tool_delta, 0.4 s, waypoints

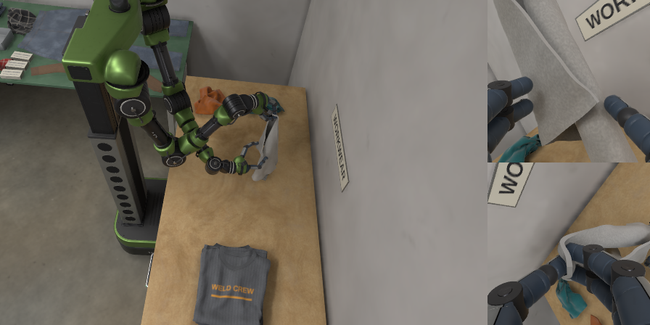R 247 1150 1054, 63 75 20, -52 60 -60, 0, tips 0 -6 146, 12 4 147, -12 5 147. L 219 1375 1017, 78 -22 59, 61 50 -62, 67, tips 0 43 146, 12 -41 147, -12 -41 147. Base. Camera 2432, 8 82 57, 99 -10 0

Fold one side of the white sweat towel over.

R500500500t500530481i500476486m500477487 L500502504500500500490t500495500i500505500m500505500 B500500500
